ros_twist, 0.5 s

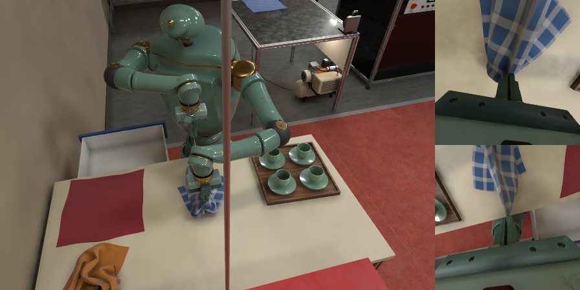R 368 144 996, 0 0 -100, 58 -81 0, 2. L 548 277 883, -1 -1 -100, -60 80 0, 2. Base. Camera 1120 612 1774, -65 -32 -69, -42 91 -2

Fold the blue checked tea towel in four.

right_twist: {linear: {x: 0.000, y: 0.000, z: 0.000}, angular: {x: 0.00, y: 0.00, z: 0.00}}
right_gripper: {position: 0.006}
left_twist: {linear: {x: 0.001, y: 0.000, z: 0.000}, angular: {x: 0.00, y: 0.00, z: 0.00}}
left_gripper: {position: 0.050}
cmd_vel: {linear: {x: 0.000, y: 0.000}, angular: {z: 0.000}}
